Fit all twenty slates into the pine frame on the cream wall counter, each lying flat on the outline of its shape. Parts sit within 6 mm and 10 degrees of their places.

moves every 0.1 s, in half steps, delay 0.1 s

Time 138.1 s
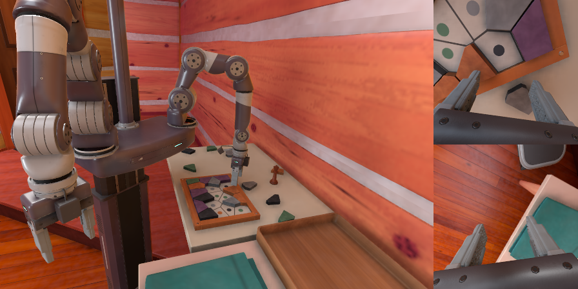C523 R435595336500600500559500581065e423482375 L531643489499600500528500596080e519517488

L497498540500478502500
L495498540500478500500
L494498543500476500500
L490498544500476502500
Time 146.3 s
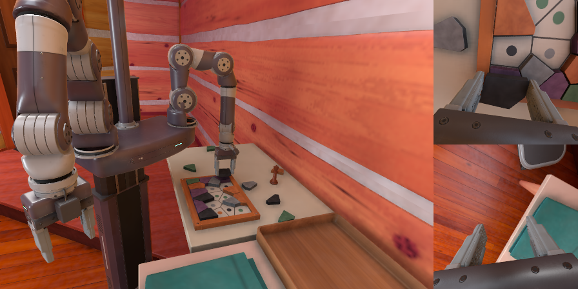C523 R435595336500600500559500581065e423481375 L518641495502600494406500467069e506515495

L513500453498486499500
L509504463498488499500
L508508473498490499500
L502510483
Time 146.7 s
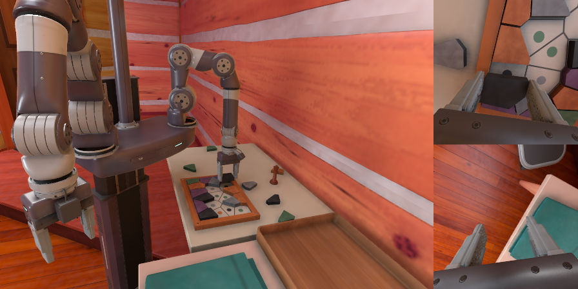C523 R435595336500600500559500581065e423481375 L520641485503600494409500458069e506516488

L502508491500498500500
L501502498500498500500
hold
hold
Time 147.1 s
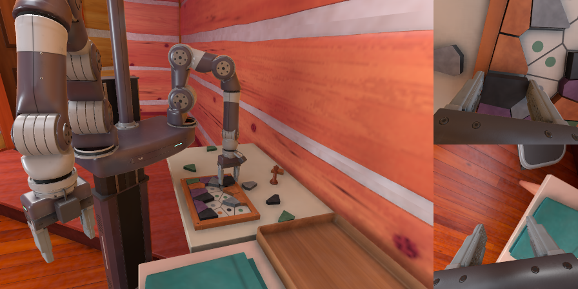C523 R435595336500600500559500581065e423481375 L521643483503600494410500456069e507518487

hold
hold
hold
L497500503
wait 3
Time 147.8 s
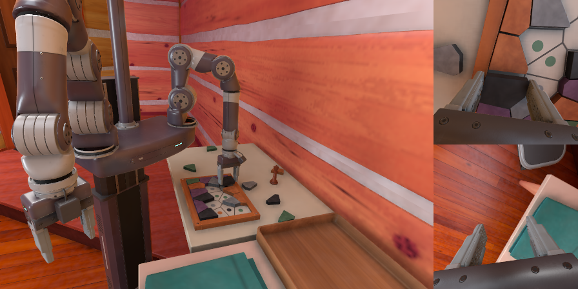C523 R435595336500600500559500581065e423481375 L521643484503600494410500456069e506518488

L498500500
L500506500
L500514502
L499522502
L498520500
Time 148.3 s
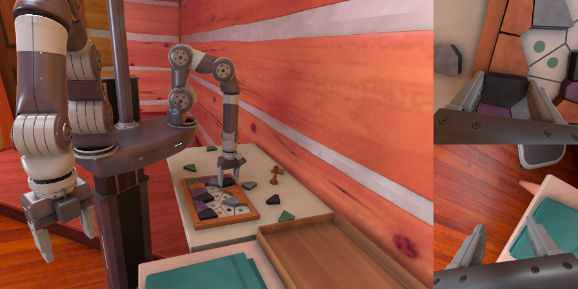C523 R435595336500600500559500581065e423481375 L521646484503600494410500456069e507520488

L498512500
L498506500
hold
hold
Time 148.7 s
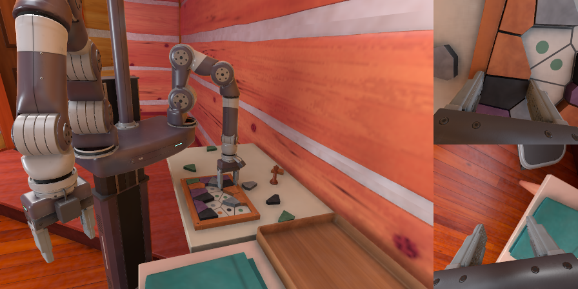C523 R435595336500600500559500581065e423481375 L520649484503600494410500456069e506523488

hold
L500500502500500500510
L500500502500500500505
hold
hold
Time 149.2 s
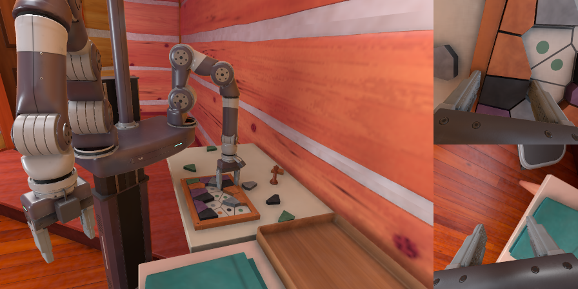C523 R435595336500600500559500581065e423481375 L521649484503600494410500456077e506523488

L498496500
L498480500
L501466504
L501470512500502500500
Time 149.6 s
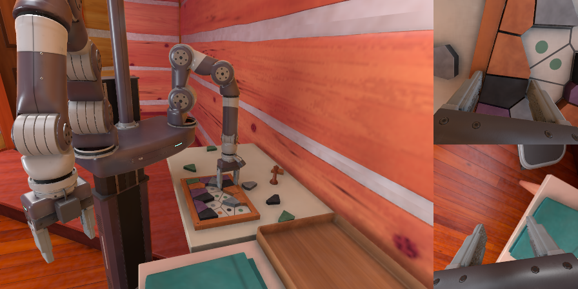C523 R435595336500600500559500581065e423481375 L521647484503600494410500456074e506521488

L502484524500504500504
L509494547500508500500
L515498568500512502500
L525500586500516502500
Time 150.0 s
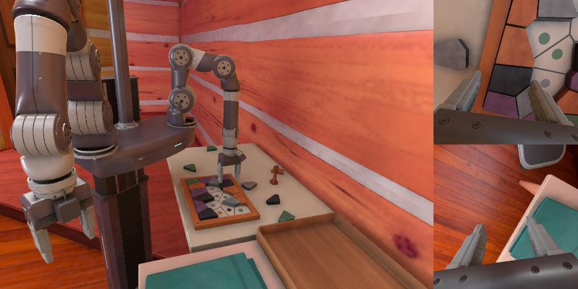C523 R434595336500600500559500581065e423481375 L522643489504600493409501459078e507517492

L534500597500518500500
L539500593502520500500
L546500586502520500500
L552500578502520500500
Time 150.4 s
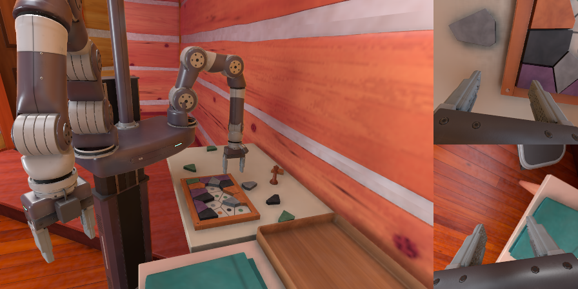C523 R435595336500600500559500581065e423481375 L529642509502600493404500472078e516517508

L556500569502520500500
L564500559502520500500
L570500549502520500500
L574500542502520500500
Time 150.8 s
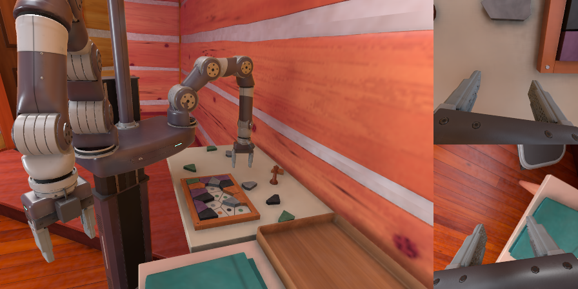C523 R435595336500600500559500581065e423481375 L542642524501600493401500487078e527518521

L578498532502520500500
L584498523501518498500
L592498515500518498500
L598498505500520498500
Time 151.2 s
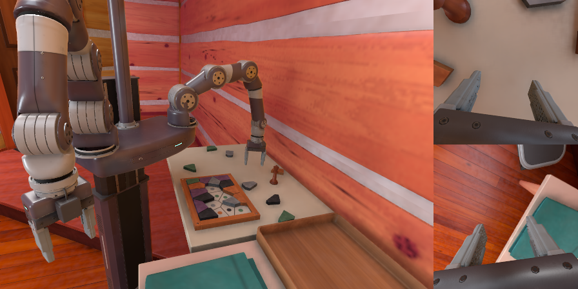C523 R435595336500600500559500581065e423481375 L559643532500600493400500502078e533523522

L598500499501520498500
L590506490501518498500
L579514487500514498500
L557516488500510498500
